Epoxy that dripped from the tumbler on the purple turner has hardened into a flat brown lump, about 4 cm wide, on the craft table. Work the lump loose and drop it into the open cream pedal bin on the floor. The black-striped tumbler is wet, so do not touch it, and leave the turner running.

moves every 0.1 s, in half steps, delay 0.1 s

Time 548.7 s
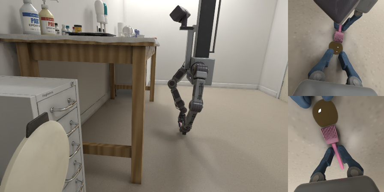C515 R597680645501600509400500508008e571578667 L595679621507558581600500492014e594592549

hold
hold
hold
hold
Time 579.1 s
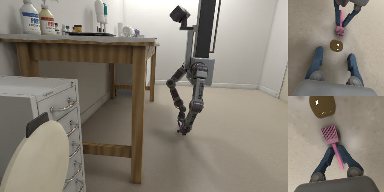C515 R596680647500600502400500508008e569578673 L593678616507558581600500492062e594590545

hold
hold
hold
hold
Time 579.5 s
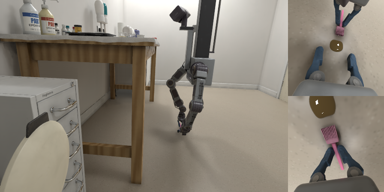C515 R596680647500600502400500508008e569578673 L593678616507558581600500492062e594590545

hold
hold
hold
R500500500
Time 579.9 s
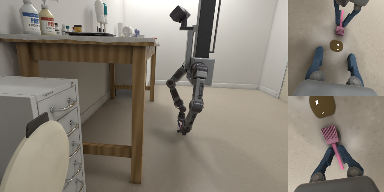C515 R596680647500600502400500508008e569578673 L593678616507558581600500492062e594590545

hold
hold
hold
hold
